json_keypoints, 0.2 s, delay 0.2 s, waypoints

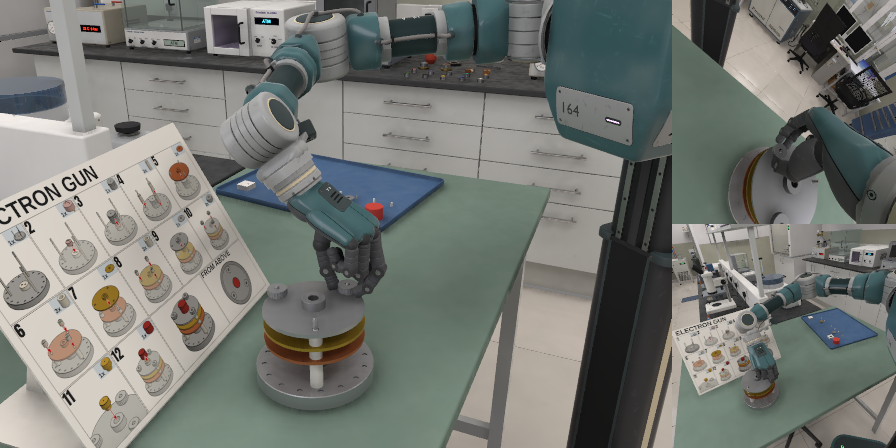R 476 0 120, -1 1 -100, -71 71 1, 21, tips 15 26 125, 23 63 125, 6 61 125, -10 40 66, -21 39 60. Base. Camera 805 635 523, -40 -82 -41, -90 44 -1
{"arm": {"points": [476.2, -1.3, 240.2, 490.0, -14.6, 120.0, 461.1, 14.4, 120.4], "thumb": [14.6, 25.9, 124.6], "index": [23.3, 62.7, 125.2], "middle": [6.1, 60.9, 125.4], "ring": [-9.9, 40.2, 65.8], "little": [-21.5, 38.8, 59.7]}, "base": [0.0, 0.0, 0.000]}

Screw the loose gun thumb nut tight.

{"arm": {"points": [475.3, -1.0, 240.2, 481.2, -17.9, 120.1, 470.6, 17.9, 120.4], "thumb": [14.8, 26.2, 124.7], "index": [23.3, 58.7, 125.2], "middle": [6.1, 60.9, 125.6], "ring": [-10.0, 40.2, 65.6], "little": [-21.2, 38.8, 59.9]}, "base": [-0.2, 0.0, -0.001]}
